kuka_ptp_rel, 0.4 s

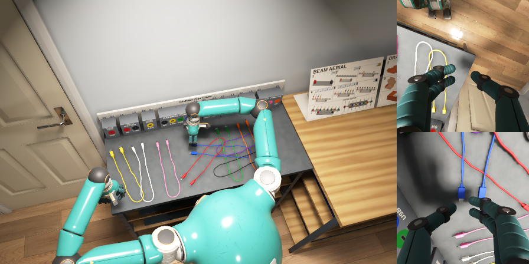R joints 112 62 -78 102 102 -87 -85, 497 -135 68, -3 4 -100, -86 50 5, 21, tips 0 -20 145, 12 18 146, -12 18 146. L joints 98 103 -55 124 112 -95 -41, 381 327 147, 1 -1 -100, 0 100 -1, 26, tips 0 23 146, 12 -21 147, -12 -21 147. Torso joints 409. Base. Camera -161 270 1384, 44 -29 -85, -53 -85 2

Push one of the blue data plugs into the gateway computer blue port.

R: PTP_REL {A1 -0.65, A2 0.26, A3 -0.17, A4 0.41, A5 -0.52, A6 0.54, A7 -0.05}
R: GRIP(24.9)
L: GRIP(26.8)
